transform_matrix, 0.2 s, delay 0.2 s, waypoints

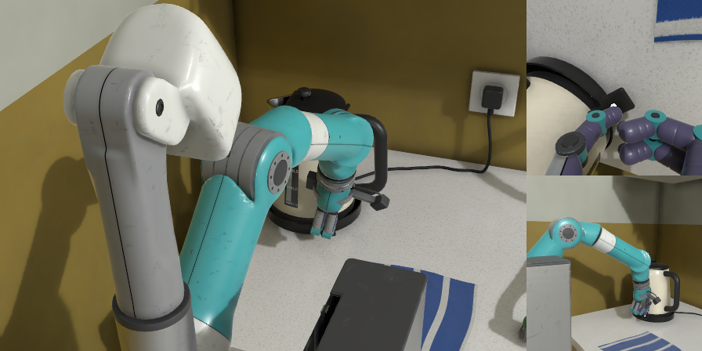R 34 -502 54, 20 -32 -93, -1 95 -33, 0, tips 0 0 123, 10 10 90, -10 9 91. Camera -286 480 815, 34 -77 -54, -93 -38 -5
matrix: -0.980 -0.007 0.196 0.034 -0.070 0.946 -0.318 -0.502 -0.184 -0.325 -0.928 0.054; gripper: 0.000; thumb: 0.000 0.000 0.123; index: 0.010 0.010 0.090; middle: -0.010 0.009 0.091

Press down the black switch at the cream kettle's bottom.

matrix: -0.981 -0.007 0.193 0.013 -0.067 0.950 -0.306 -0.469 -0.182 -0.313 -0.932 0.123; thumb: 0.000 -0.001 0.122; index: 0.010 0.009 0.090
